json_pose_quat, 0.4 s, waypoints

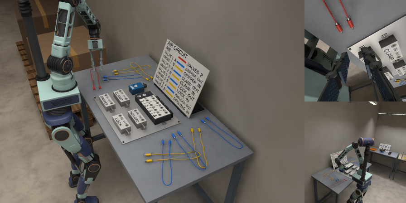R 267 165 149, -12 -49 -87, 97 -24 0, 30. Base. Camera -38 -1526 1161, 30 73 -61, 93 -38 1
{"arm": {"position": [0.267, 0.165, 0.149], "rotation": [0.160, 0.760, 0.597, -0.203], "gripper": 0.030}, "base": [0.000, 0.000, 0.000]}

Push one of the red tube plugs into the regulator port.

{"arm": {"position": [0.224, 0.200, 0.078], "rotation": [0.181, 0.722, 0.634, -0.210]}}
